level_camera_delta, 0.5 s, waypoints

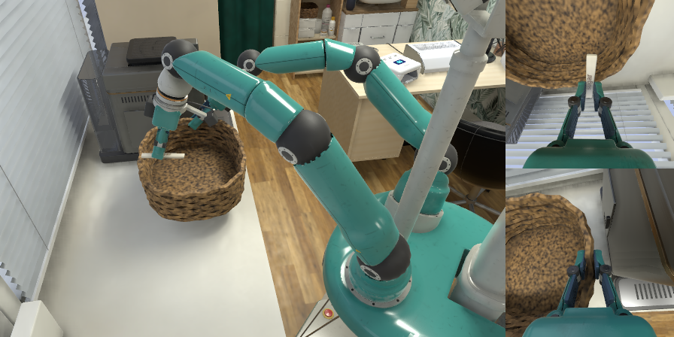R -164 600 906, -69 71 -13, -10 8 99, 13. L -213 529 682, -32 95 -1, 0 -1 -100, 12. Camera 767, 0 65 76, 100 -1 0

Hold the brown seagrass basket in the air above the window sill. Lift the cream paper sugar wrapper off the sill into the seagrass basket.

R500499500498500500487 L513586571501500500488
